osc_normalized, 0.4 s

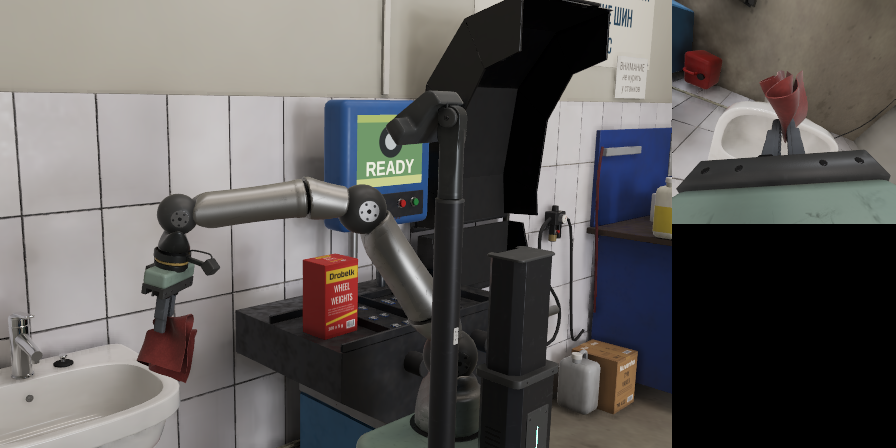R 322 529 1051, 16 10 -98, -53 85 1, 8. Base. Camera -867 1119 1473, 74 -65 -17, -66 -76 1

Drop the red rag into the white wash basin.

[0.212, 0.058, -0.045, 0.061, -0.084, 0.057, 0.91, 0.000, 0.000, 0.000]
